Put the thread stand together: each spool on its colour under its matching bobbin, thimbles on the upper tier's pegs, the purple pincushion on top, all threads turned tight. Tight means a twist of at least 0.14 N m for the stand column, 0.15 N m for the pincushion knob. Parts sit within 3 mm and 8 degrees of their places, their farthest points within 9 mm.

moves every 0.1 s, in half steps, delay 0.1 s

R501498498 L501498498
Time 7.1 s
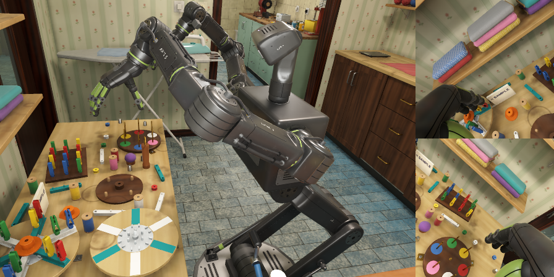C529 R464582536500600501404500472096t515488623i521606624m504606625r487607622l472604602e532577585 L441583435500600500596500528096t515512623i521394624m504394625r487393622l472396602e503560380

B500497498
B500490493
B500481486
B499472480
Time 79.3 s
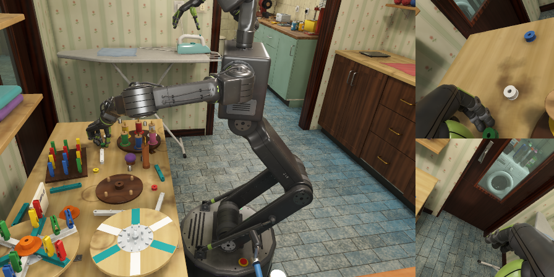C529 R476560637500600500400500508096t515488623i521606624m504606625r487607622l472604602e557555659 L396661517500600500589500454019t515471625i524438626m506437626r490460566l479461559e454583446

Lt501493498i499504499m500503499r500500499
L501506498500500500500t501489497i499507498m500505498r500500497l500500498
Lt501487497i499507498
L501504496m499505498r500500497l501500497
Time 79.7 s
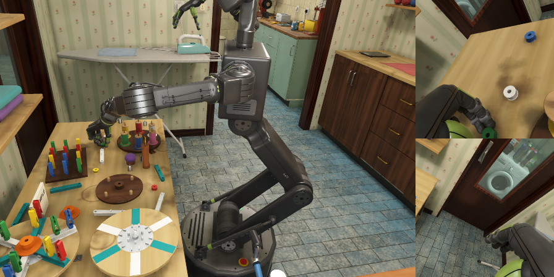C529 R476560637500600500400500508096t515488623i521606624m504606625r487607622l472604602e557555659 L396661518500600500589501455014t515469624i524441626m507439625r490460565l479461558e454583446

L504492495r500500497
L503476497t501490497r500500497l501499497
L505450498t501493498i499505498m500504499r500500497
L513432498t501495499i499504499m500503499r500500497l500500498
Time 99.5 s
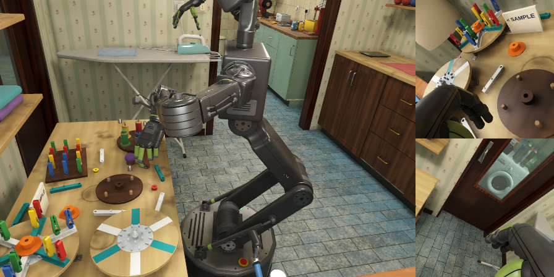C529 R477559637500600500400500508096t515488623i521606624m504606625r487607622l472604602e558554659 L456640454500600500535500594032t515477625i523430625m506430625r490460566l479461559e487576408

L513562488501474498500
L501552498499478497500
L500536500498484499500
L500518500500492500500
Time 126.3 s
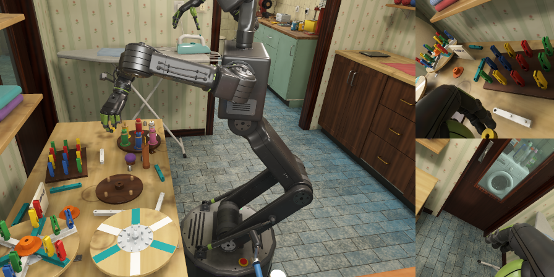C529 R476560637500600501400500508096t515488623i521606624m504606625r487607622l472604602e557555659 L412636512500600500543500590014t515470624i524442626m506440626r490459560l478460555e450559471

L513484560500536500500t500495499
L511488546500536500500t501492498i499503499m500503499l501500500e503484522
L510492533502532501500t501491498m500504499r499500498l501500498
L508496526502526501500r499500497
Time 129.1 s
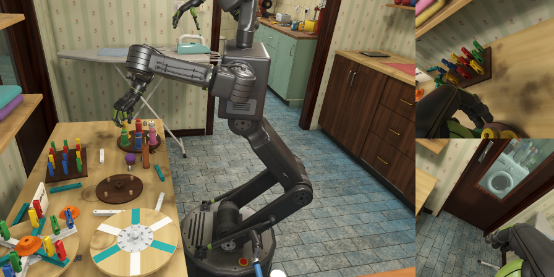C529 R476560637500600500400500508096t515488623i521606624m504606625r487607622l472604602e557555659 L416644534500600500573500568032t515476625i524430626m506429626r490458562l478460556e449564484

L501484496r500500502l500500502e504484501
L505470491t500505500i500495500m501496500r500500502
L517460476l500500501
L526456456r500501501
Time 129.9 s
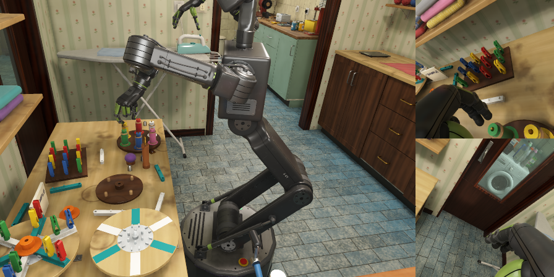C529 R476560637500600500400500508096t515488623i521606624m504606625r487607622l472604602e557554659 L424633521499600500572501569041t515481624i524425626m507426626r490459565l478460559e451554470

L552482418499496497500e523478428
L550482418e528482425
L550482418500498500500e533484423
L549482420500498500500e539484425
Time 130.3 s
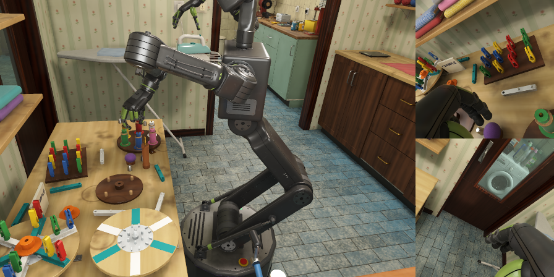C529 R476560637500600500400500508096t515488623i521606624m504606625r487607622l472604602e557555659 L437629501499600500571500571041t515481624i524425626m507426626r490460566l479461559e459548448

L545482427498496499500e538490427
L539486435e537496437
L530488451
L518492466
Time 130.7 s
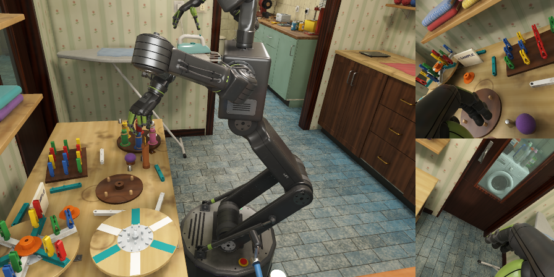C529 R476560637500600500400500508096t515488623i521606624m504606625r487607622l472604602e557555659 L446626486499600500569500572041t515481624i524425626m507426626r490460566l479461559e467547434

L508496482
hold
hold
hold
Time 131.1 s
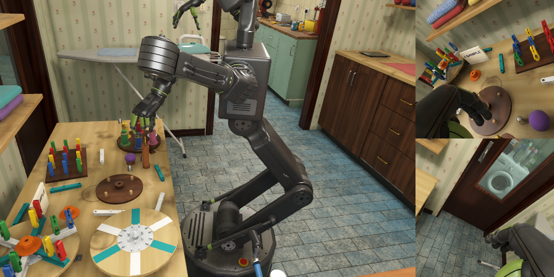C529 R476559637500600500400500508096t515488623i521606624m504606625r487607622l472604602e557555659 L448625483500600500569501572041t515481624i524425626m507426626r490460566l479461559e469547432

hold
L501514498
L500530500
L500540500
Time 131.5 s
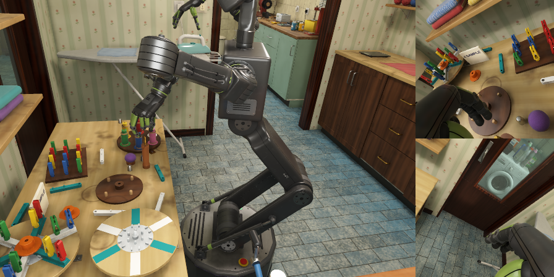C529 R476559637500600500400500508096t515488623i521606624m504606625r487607622l472604602e557555659 L448628483500600500569501572041t515481624i524425626m507426626r490460566l479461559e467549433

L501544498
L501542498
L501536498502500501500t500494500i500507500m500507500
L501528498t500498499i500502499m500502499
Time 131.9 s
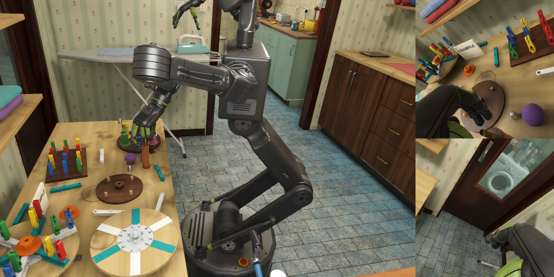C529 R476560637500600500400500508096t515488623i521606624m504606625r487607622l472604602e557555659 L448636483500600499569501572041t515481624i524425626m507426626r490460566l479461559e464554435

L501518498t500493499i500504499m499504499r500500499l500500499
L501508498t500496500i500506500m500506500r499500500l500500501e497518497
Lt500492500i500504500m500505500r499500500l500500501e500520494
L499500497t500498500i500504500m500505500r500500501l500500501
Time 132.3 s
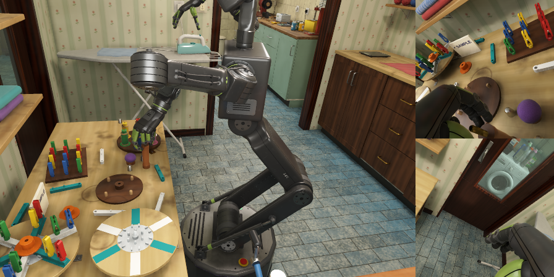C529 R476560637500600500400500508096t515488623i521606624m504606625r487607622l472604602e557555659 L448641483500600500569500572028t515475624i524432625m506432626r490460566l479461559e463559434

L501500498t499497500i500504500m500503500
Lt500499500i500502500m500503499r501500500l500500499
Lt500493498i500503499m500504498r500500497l501500498
L501496498t501490498i499503499m500504498l501500497
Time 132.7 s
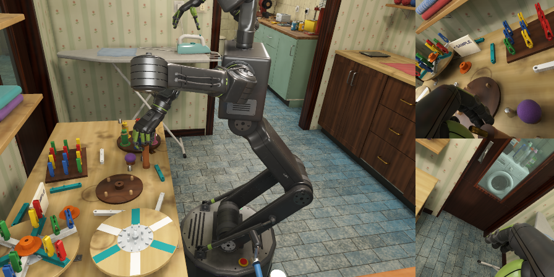C529 R476559637500600500400500508096t515488623i521606624m504606625r487607622l472604602e557555659 L448641483499600500569500572023t515473624i524435625m506435625r490460566l478461560e463559434

L501484498r500500497
L499464502t501490498i499505499m500506499r500500497l501500497
L497440509r500500497
L493424519500498500500t500490498m499507498r500500497l501500498
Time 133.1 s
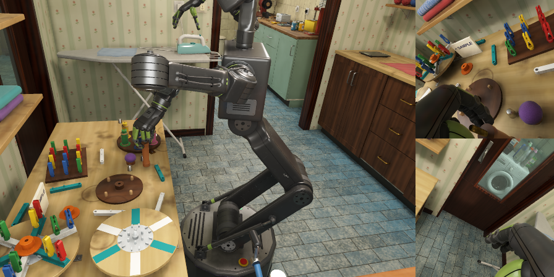C529 R476559637500600501400500508096t515488623i521606624m504606625r487607622l472604602e557555659 L448635484500600500569500572021t516471624i523435625m507435626r490460562l479461556e465555433

L487422538500492500500t500488497i499506498m499507497r500500497l500500498
L480430557500484500500t500487496m499507497l500500498e483452562
L474444576500478500500t500486496i499507498m500508497r500499497l500500498e477444591
L470456587500474500500l500499498e477448608
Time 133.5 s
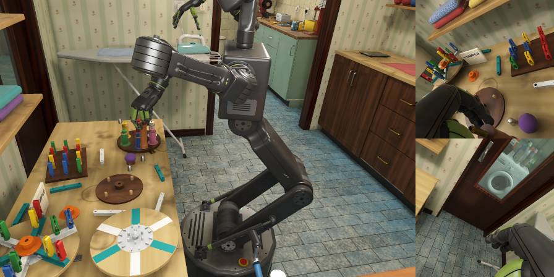C529 R477559637500600501400500508096t515488623i521606624m504606625r487607622l472604602e557555659 L445621492499600500564500576021t516472624i523436625m506436625r490460560l479461554e463547440

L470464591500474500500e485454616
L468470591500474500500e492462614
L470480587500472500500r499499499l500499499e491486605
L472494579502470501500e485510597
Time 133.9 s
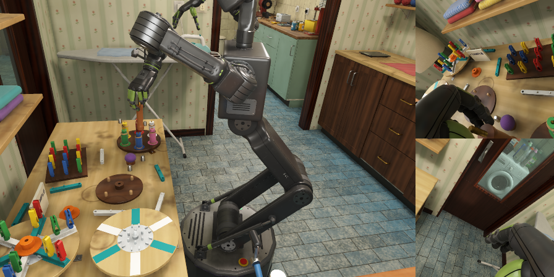C529 R476560637500600501400500508096t515488623i521606624m504606625r487607622l472604602e557555659 L438612512500600499548501588020t516471624i523436625m506436625r490459558l479460552e460537465

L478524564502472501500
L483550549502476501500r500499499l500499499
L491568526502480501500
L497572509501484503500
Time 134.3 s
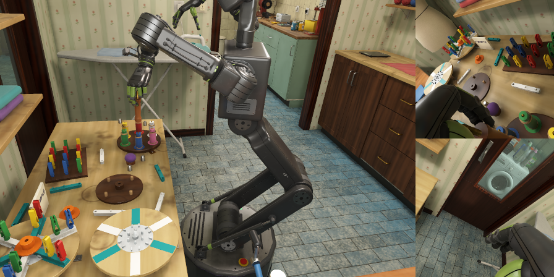C529 R476560637500600501400500508096t515488623i521606624m504606625r487607622l472604602e557555659 L433617527500600500528500596018t515470624i523438625m506436625r490458557l478459551e456543484

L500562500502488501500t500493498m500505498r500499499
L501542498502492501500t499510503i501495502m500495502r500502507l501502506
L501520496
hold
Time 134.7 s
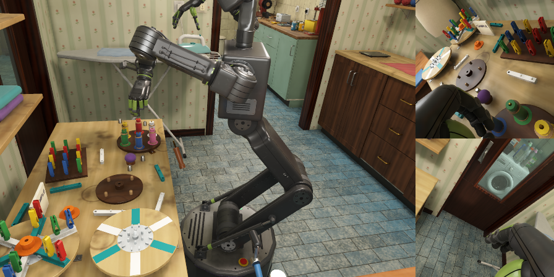C529 R476560637500600501400500508096t515488623i521606624m504606625r487607622l472604602e557554659 L432631529500600500518500598008t515464622i523440624m506440624r490459559l479460553e452552488

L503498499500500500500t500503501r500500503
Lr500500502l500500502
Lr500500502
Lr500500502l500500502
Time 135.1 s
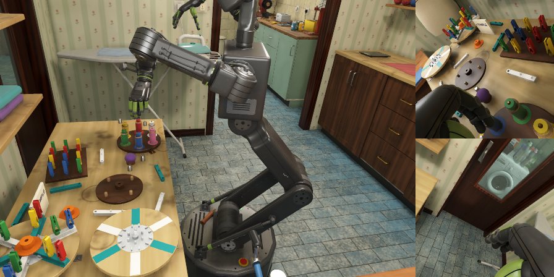C529 R476560637500600500400500508096t515488623i521606624m504606625r487607622l472604602e557555659 L432632529500600500518500598017t515469624i523437625m506437625r490460564l479460557e452552488

L501496496t500506500i500494500m500493500r500500502
L501482496t500512500i500488500m500488500
L503466499l500501501
L508452501e513470500
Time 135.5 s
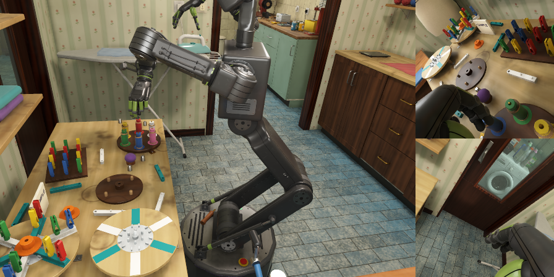C529 R476560637500600500400500508096t515488623i521606624m504606625r487607622l472604602e557555659 L432629529500600500518500598032t515477624i523430625m506429625r490460566l479460559e453550488

L515444501
L520452503500510500500
L522464503500520500500
L524472504500526500500
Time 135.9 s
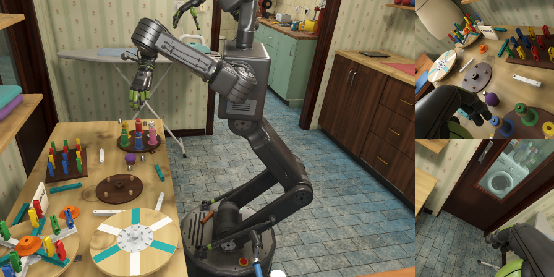C529 R476560637500600500400500508096t515488623i521606624m504606625r487607622l472604602e557555659 L435620530500600500521500598041t515481624i523426625m506426625r490460566l478461560e455544487

L526474505500530500500
L530474506500532500500
L535474508500534500500
L535478508500532500500
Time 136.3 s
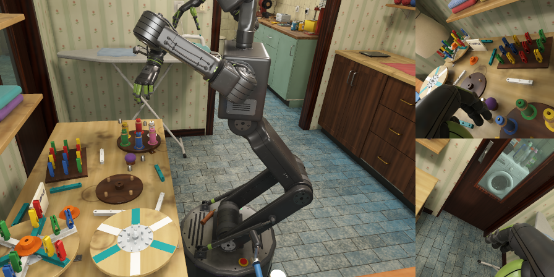C529 R476560637500600500400500508096t515488623i521606624m504606625r487607622l472604602e557555659 L441613532499600500545500589041t515481624i523426625m506426625r490460566l478461560e458538484

L533480507498528499500
L526484505500522500500
L518490502500514500500
L509494499501508498500
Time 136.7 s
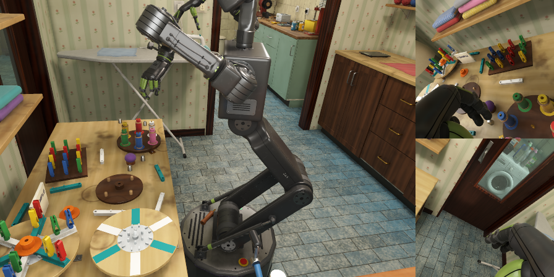C529 R476560637500600500400500508096t515488623i521606624m504606625r487607622l472604602e557555659 L447610533499600500561501579041t515481624i523426625m506426625r490460566l478461560e460535483

hold
hold
hold
L501498498 B499498500
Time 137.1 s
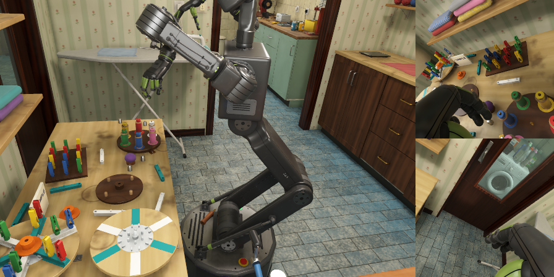C529 R476560637500600500400500508096t515488623i521606624m504606625r487607622l472604602e557555659 L448609533500600500564500577041t515481624i523426625m506426625r490460566l478461560e460535483

B495491500
B490481500
B484471500
B479463500
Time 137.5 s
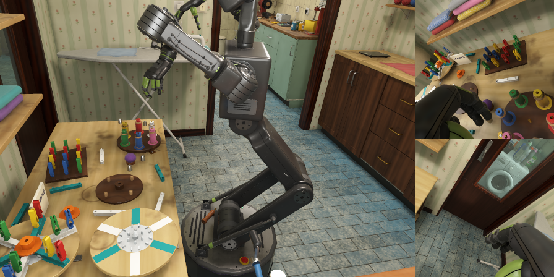C529 R478559639501600501400501508096t515488623i521606624m504606625r487607622l472604602e559555663 L450609536500600501563499577041t515481624i523426625m506426625r490460566l478461560e463535487

B476456499
B473452499
B471449500
B471447500
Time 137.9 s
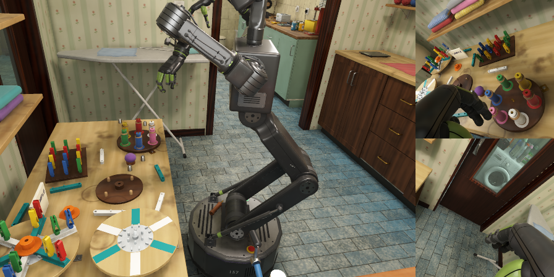C529 R491560659500600500400500508096t515488623i521606624m504606625r487607622l472604602e572555681 L463609555500600500564500577041t515481624i523426625m506426625r490460566l478461560e474535505

B472448500
B473451499
B475456499
B478461500
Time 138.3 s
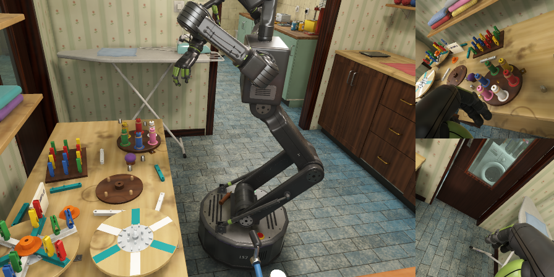C529 R505560681500600500400500508096t515488623i521606624m504606625r487607622l472604602e586555702 L477609578500600500564500577041t515481624i523426625m506426625r490460566l478461560e489535526

B483469500
B488478500
B493488500
hold
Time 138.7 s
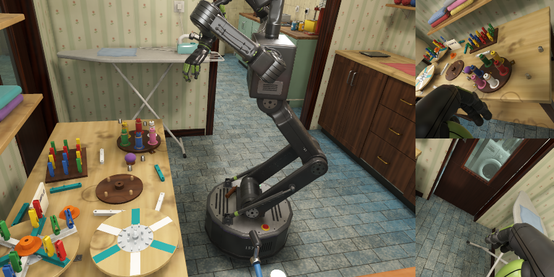C529 R516560695500600500400500508096t515488623i521606624m504606625r487607622l472604602e596554717 L487609592500600500564500577041t515481624i523426625m506426625r490460566l478461560e498535540

hold
hold
hold
hold
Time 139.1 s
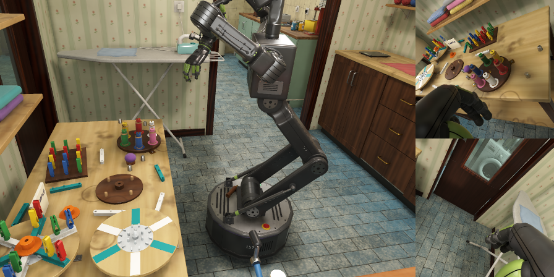C529 R515559694500600501400500508096t515488623i521606624m504606625r487607622l472604602e596554717 L486609591500600500564500577041t515481624i523426625m506426625r490460566l478461560e498535541

hold
hold
hold
hold
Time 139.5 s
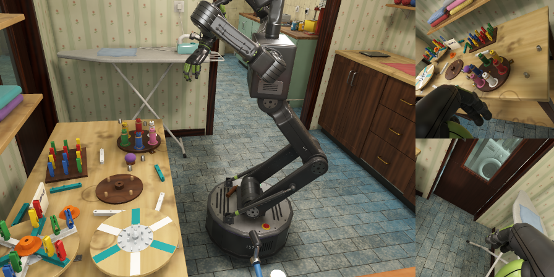C529 R515560695500600500400500508096t515488623i521606624m504606625r487607622l472604602e596555717 L487609592500600500564500577041t515481624i523426625m506426625r490460566l478461560e498535541

hold
R501500498 L501500498
R501506498e499510502 L502506501e501508504
R501514498e500520500 L501516498e501518503
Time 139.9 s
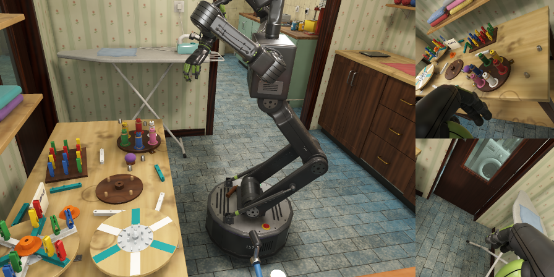C529 R515560695500600501400500508096t515488623i521606624m504606625r487607622l472604602e596555717 L487609592500600500564500577041t515481624i523426625m506426625r490460566l478461560e498536541

R501524498e500530500 L501526498e499530502
R501534496e500538500 L501534496e499536502
R501542496e499548504 L501544498e499542504
R501548498e499554504 L501548498e498546506
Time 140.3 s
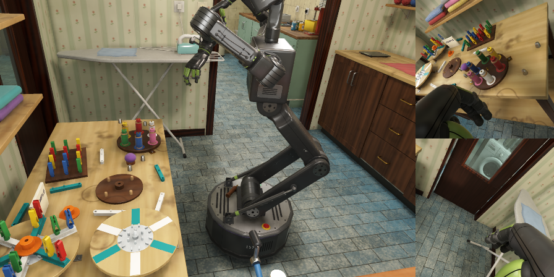C529 R515566695500600500400500508096t515488623i521606624m504606625r487607622l472604602e596561717 L487615592500600500564500577041t515481624i523426625m506426625r490460566l478461560e498541541

R501546498e499550502 L501546498e499544504
R501540498e499544502 L501540498e499542502
R499536497e499540502 L501538498e499540502
R499534497e500538500 L501536498e501538503
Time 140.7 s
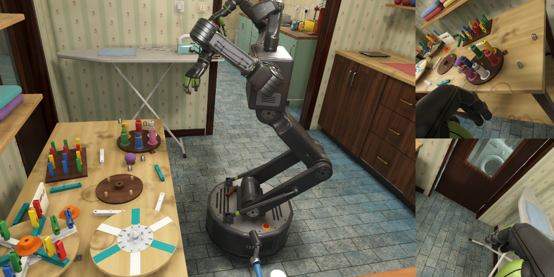C529 R515577695500600500400500508096t515488623i521606624m504606625r487607622l472604602e595573718 L487627592500600500564500577041t515481624i523426625m506426625r490460566l478461560e498553541

R501536496e500540500 L501538498e501538503
R501538496e499544502 L501540498e499540502
R499536497e499542502 L501538498e499540502
R498536499e500542500 L499538497e499540502
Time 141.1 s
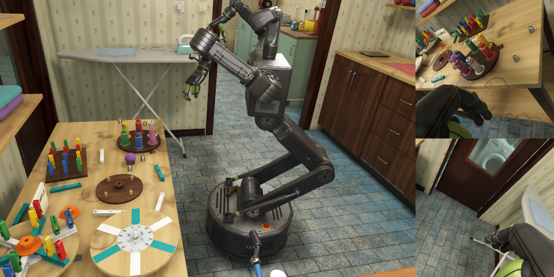C529 R515585695500600500400500508096t515488623i521606624m504606625r487607622l472604602e595580718 L487635592500600500564500577041t515481624i523426625m506426625r490460566l478461560e498560542

R501536498e500540500 L499536497e502538501
R501538498e500542500 L501538498e501540503
R499538497e500542500 L501538498e501540503
R499538497e500542500 L501540498e499540502
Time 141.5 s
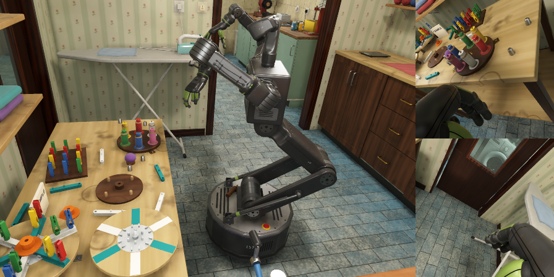C529 R515595695500600500400500508096t515488623i521606624m504606625r487607622l472604602e595591718 L487645592500600500564500577041t515481624i523426625m506426625r490460566l478461560e498571542

R501536498e500540500 L499538497e499540502
R499538497e499542502 L499538497e499540502
R499536497e500540500 L501536498e501538503
R499536497e500540500 L501538498e501538503
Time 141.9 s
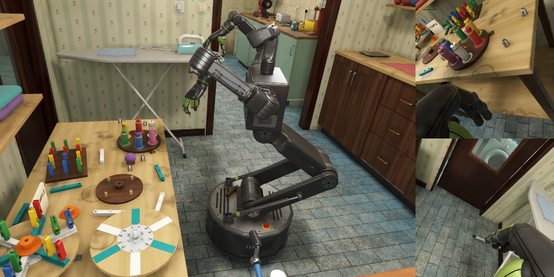C529 R515604695500600500400500508096t515488623i521606624m504606625r487607622l472604602e595600718 L487653592500600500564500577041t515481624i523426625m506426625r490460566l478461560e498580541

R501536498e500540500 L501538498e501540503
R499536497e500540500 L499536497e501540503
R499528497e501534498 L498530499e502536501
R499520497e501524496 L498520499e503528499
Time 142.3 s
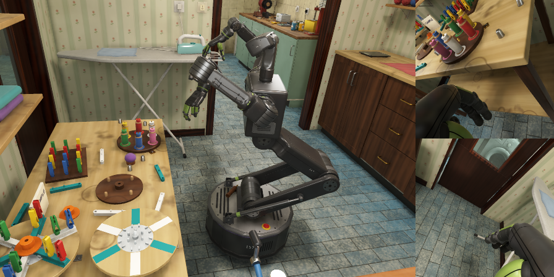C529 R515612695500600500400500508096t515488623i521606624m504606625r487607622l472604602e596608717 L487662592500600500564500577041t515481624i523426625m506426625r490460566l478461560e498588541

R501510498 L499510497
hold
hold
hold
